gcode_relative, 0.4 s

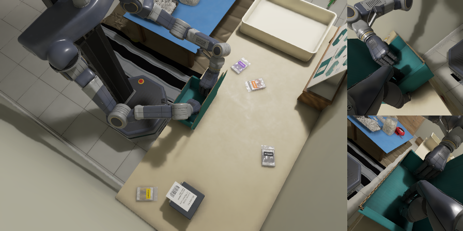R 536 -30 19, 5 -12 -99, -3 99 -12, 15, tips 15 32 124, 21 62 125, 4 62 125, -13 62 122, -28 64 109. L 531 132 23, 5 0 -100, 0 100 0, 24, tips 15 -31 123, 21 -70 125, 4 -70 125, -12 -68 121, -27 -68 109. Base. Camera 796 -418 1194, -26 26 -93, 83 56 -7

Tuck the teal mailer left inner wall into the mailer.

T1 G91 G1 X0.0 Y0.0 Z0.0 A0.0 B0.0 C0.0 S26.0
T2 G91 G1 X0.2 Y1.5 Z-1.8 A0.1 B-0.1 C-1.4 S8.0
T2 M100 (thumb) 1.0 -6.7 -2.5
T2 M100 (index) -0.6 5.0 -1.1
T2 M100 (middle) -0.1 2.4 -0.3
T2 M100 (little) -0.3 1.5 0.0
